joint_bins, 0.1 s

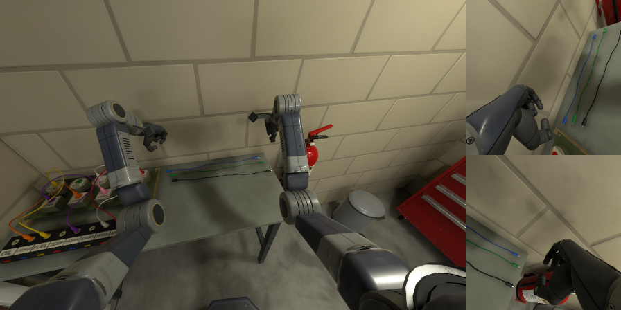R joints 1 62 -2 68 -5 -91 -3, 677 -221 222, 3 -14 -99, 100 0 3, 10, tips 18 29 106, 18 65 108, 6 43 74, -10 41 66, -22 40 60. L joints 3 62 14 72 7 -97 -40, 650 259 223, 9 11 -99, -89 45 -3, 10, tips 17 -29 106, 18 -65 107, 6 -44 74, -10 -40 66, -21 -39 60. Torso joints 605. Base. Camera 119 -7 624, 75 -6 -66, -8 -100 0

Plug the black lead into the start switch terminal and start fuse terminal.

128 126 128 129 128 129 128 28 128 128 128 128 128 128 128 128 128 128 128 128 128 128 128 128 126 128 129 128 129 128 28 128 128 128 128 128 128 128 128 128 128 128 128 128 128 128 128 128 128 128
